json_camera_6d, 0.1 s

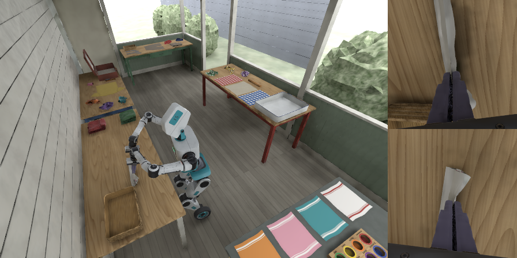R -615 305 1860, -21 81 54, 91 -5 42, 2. L -560 398 1742, -21 81 54, 91 -5 42, 3. Base. Camera 1506, -5 -77 -64
{"right": {"position": [-0.615, 0.305, 1.860], "rotation": [-0.370, -0.579, 0.727, 0.905, -0.049, 0.422], "gripper": 0.002}, "left": {"position": [-0.560, 0.398, 1.742], "rotation": [-0.369, -0.579, 0.727, 0.905, -0.048, 0.422], "gripper": 0.003}, "base": [0.000, 0.000, 0.000]}

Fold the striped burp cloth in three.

{"right": {"position": [-0.632, 0.304, 1.851], "rotation": [-0.370, -0.579, 0.727, 0.895, -0.013, 0.445], "gripper": 0.000}, "left": {"position": [-0.576, 0.398, 1.733], "rotation": [-0.369, -0.579, 0.727, 0.895, -0.013, 0.445], "gripper": 0.000}, "base": [0.000, 0.000, 0.000]}
